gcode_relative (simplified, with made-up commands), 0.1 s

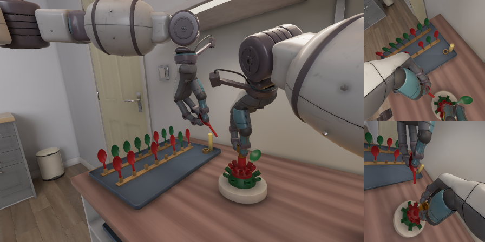R 781 53 137, 0 0 -100, 80 60 0, 17, tips 21 41 153, 34 78 154, 9 78 154. L 774 178 205, 8 -51 -86, -3 -86 51, 0, tips 22 -50 153, 35 -61 154, 9 -65 154. Base. Camera 348 -147 323, 70 68 -23, 68 -73 -7

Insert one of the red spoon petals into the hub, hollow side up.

T1 G91 G1 X0.2 Y-0.4 Z0.0 A-0.3 B0.0 C5.3 S2.4
T1 M100 (thumb) 0.1 1.4 -0.6
T1 M100 (middle) -0.4 -1.0 0.0
T2 G91 G1 X0.0 Y0.0 Z0.0 A0.0 B0.0 C0.0 S0.2
